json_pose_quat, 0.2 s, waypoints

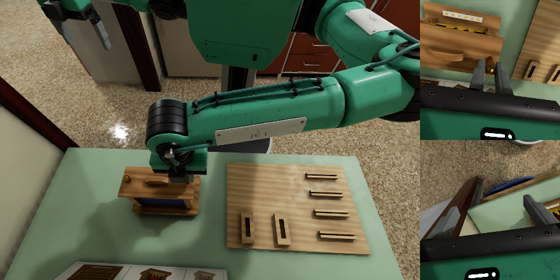R 345 -388 336, 0 0 -100, 0 100 0, 110. L 605 -31 190, -1 0 -100, -21 98 0, 17. Base. Camera 768 82 656, -51 -15 -85, -25 97 -2
{"right": {"position": [0.345, -0.388, 0.336], "rotation": [0.001, 0.000, -1.000, -0.001], "gripper": 0.110}, "left": {"position": [0.605, -0.031, 0.190], "rotation": [0.003, 0.105, -0.994, -0.001], "gripper": 0.017}, "base": [0.000, 0.000, 0.000]}

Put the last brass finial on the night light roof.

{"left": {"position": [0.606, -0.031, 0.179], "rotation": [0.001, 0.109, -0.994, 0.001], "gripper": 0.000}}
